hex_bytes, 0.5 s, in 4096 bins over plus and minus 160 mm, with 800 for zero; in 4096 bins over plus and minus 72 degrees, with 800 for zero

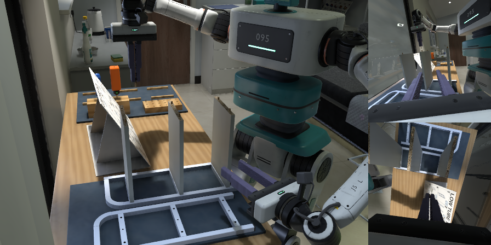R -152 338 1041, -2 100 1, -96 -2 -28, 4. L 127 477 729, -54 0 84, 84 -1 54, 45. Base. Camera 675, 0 43 90, 100 0 0

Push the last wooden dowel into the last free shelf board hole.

C47A8A86982680882BFF4800800800800800800A64800800800
